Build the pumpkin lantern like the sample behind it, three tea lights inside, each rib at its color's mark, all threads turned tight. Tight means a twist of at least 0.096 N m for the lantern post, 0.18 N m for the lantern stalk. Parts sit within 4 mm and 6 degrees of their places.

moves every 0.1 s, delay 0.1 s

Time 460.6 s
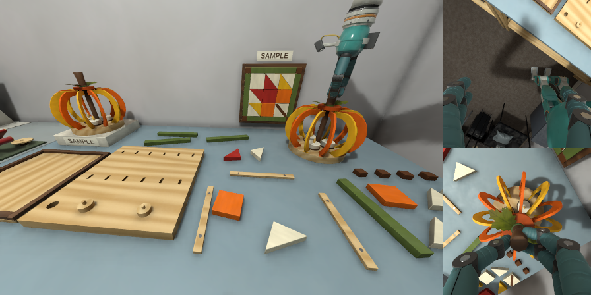C528 R582512361500600500564500576011t500485644i512516646m488512645e616454295 L398478229500600500590500543126t500575645i512426647m488426647e385437158 E475529

R499507501500538499500e498497501
R499507501500545500500
R500506501499543500500
R500506500499527500500
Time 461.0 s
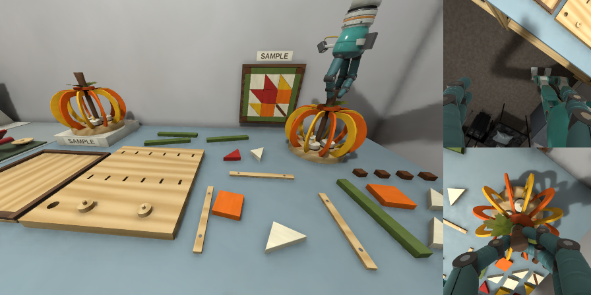C528 R582513361500600500594500535011t500485644i512515646m488512645e616453296 L398478229500600500590500543126t500575645i512426647m488426647e385437158 E475529

hold
R501506500
R501506500499502500500
hold
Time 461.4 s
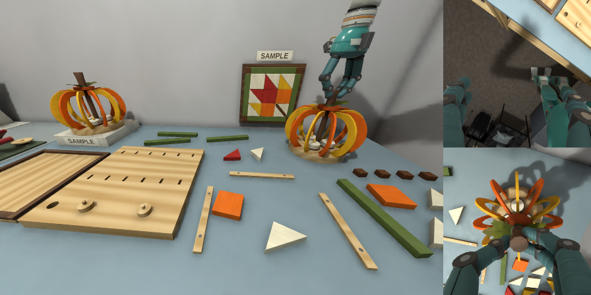C528 R582512361500600500598500521011t500485644i512515646m488512645e616453296 L398478229500600500590500543126t500575645i512426647m488426647e385437158 E475529

hold
R501504500t500522489i500482493m500484493
R501502500t500508497i500494498m500494498
Rt500499500i500501500m500501500
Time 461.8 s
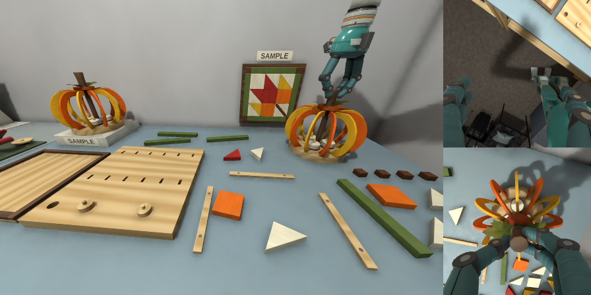C528 R582512361500600500598500520011t500485644i512515646m488513645e616453296 L398478229500600499590500543126t500575645i512426647m488426647e385437158 E475529

R500502500t500498500i500502500m500502500
Rt500497500i500503500m500503500
Rt500497500i500503500m500504500
Rt500487500i500513500m500515501
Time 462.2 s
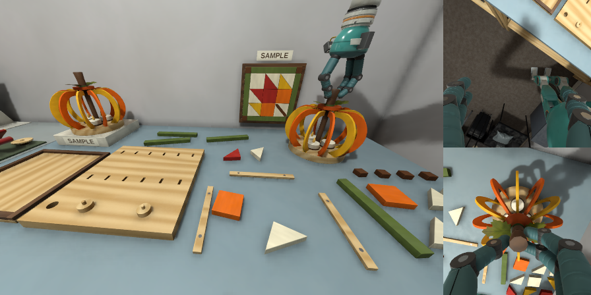C528 R582513361500600499598500519018t500482645i512518646m488515645e616453296 L398478229500600500590500543126t500575645i512426647m488426647e385437158 E475529

R500500500t500480500i500521500m500523501
R500498500t500478500i500522500m500524501
R500495500i500515500
R500485500t500492500
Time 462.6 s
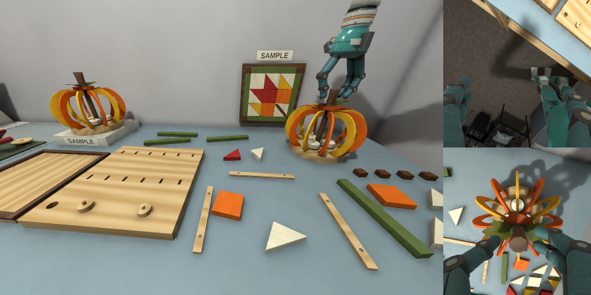C528 R582512361500600499598500519059t500461645i512538646m488537647e616453296 L398478229500600500590500543126t500575645i512426647m488426647e385437158 E475529

R500474499
R499461494
R498455487
R496461474
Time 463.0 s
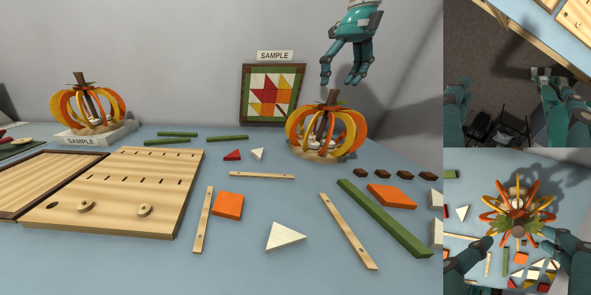C528 R582499359500600499598500519069t500457645i512543646m488542647e616448294 L398478229500600500590500543126t500575645i512426647m488426647e385437158 E475529

R495472464
R495482466
R496489475
R498495488
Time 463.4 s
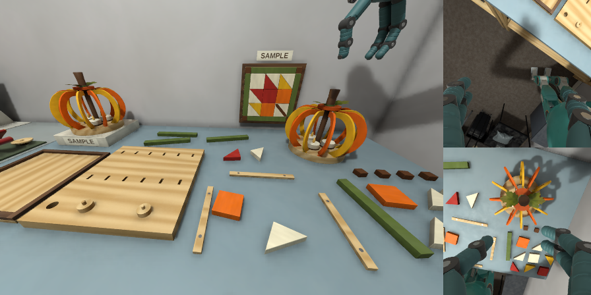C528 R580487345500600500598500519069t500457645i512543646m488543647e622443286 L398478229500600500590500543126t500575645i512426647m488426647e385437158 E475529

R499499497
hold
hold
hold
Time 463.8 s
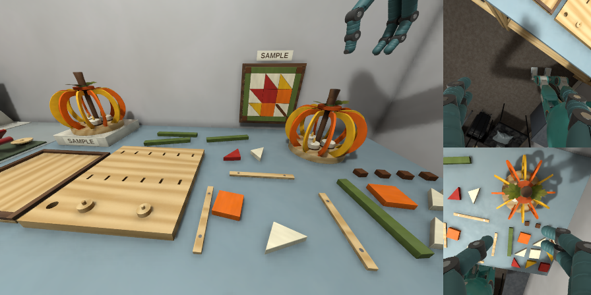C528 R579487344500600499598500519069t500457645i512543646m488543647e623443286 L398478229500600499590500543126t500575645i512426647m488426647e385437158 E475529

hold
hold
hold
hold
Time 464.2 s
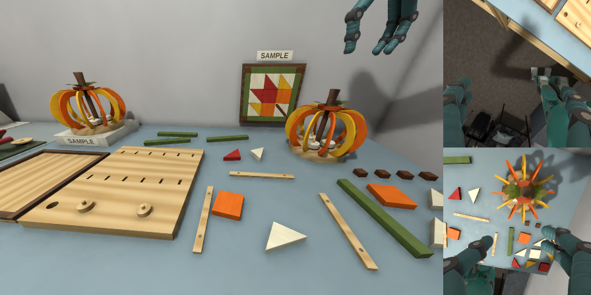C528 R579487344500600499598500519069t500457645i512543646m488543647e623443286 L398478229500600500590500543126t500575645i512426647m488426647e385437158 E475529

hold
hold
hold
hold
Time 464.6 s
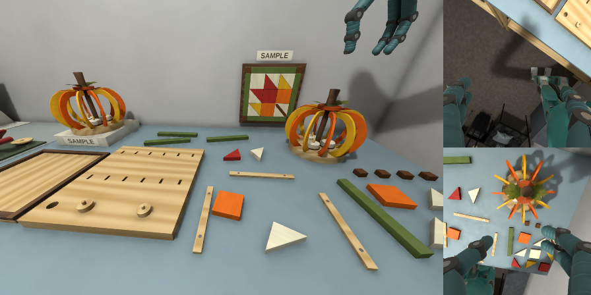C528 R579487344500600499598500519069t500457645i512543646m488543647e623443286 L398478229500600500590500543126t500575645i512426647m488426647e385437158 E475529

done
